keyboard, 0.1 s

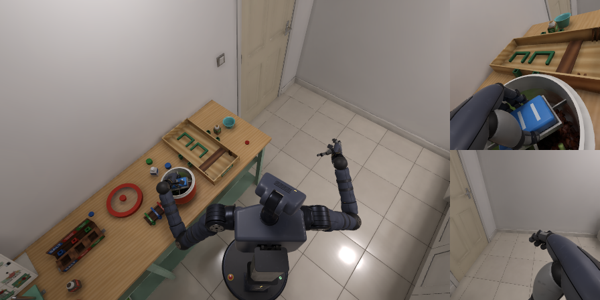R 566 1268 827, -36 74 56, 76 -12 64, 96, tips 15 -26 115, 21 120 115, 4 120 117, -12 120 113, -28 117 92. L -362 1365 653, 18 98 5, 14 3 -99, 51, tips 17 -21 127, 24 -88 128, 2 -87 130, -17 -85 124, -30 -95 107. Base. Camera 1501, -4 84 55, 100 5 0

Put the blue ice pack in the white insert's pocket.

L> x14 thumb 1 7 1 index 0 -2 0 middle 0 -1 0 ring 0 -3 0 little -1 0 0
